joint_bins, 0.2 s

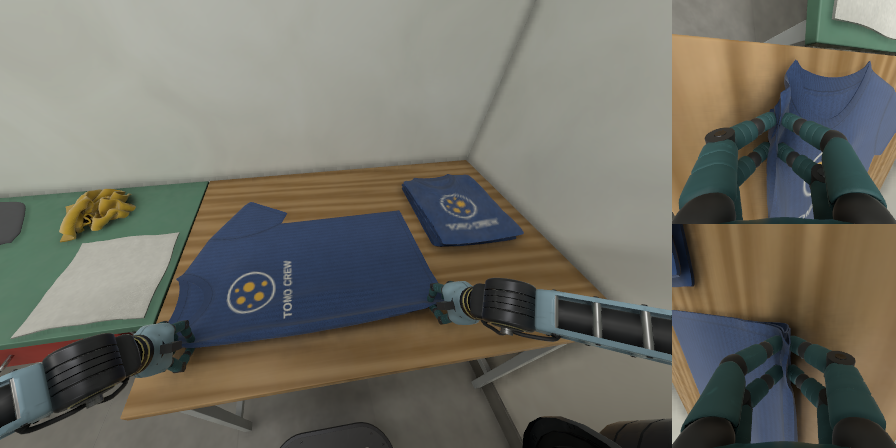R joints 93 94 -128 142 -146 55 66, 367 -300 31, 47 0 -88, -88 -1 -47, 0, tips 19 -6 131, 19 9 131, -19 9 132, -19 -7 131. L joints 96 93 -131 143 -147 56 68, 363 293 31, 47 0 -88, 88 0 47, 2, tips 18 4 130, 19 -15 130, -19 -20 129, -19 -3 128. Torso joints 674. Base. Camera 132 -12 577, 70 -10 -71, -14 -99 0

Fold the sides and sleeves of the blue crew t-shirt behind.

128 128 128 128 128 128 128 0 128 105 136 128 153 141 128 154 142 128 102 142 128 128 128 128 128 128 128 0 128 150 136 128 106 139 128 112 136 128 155 141 128 128 128 128
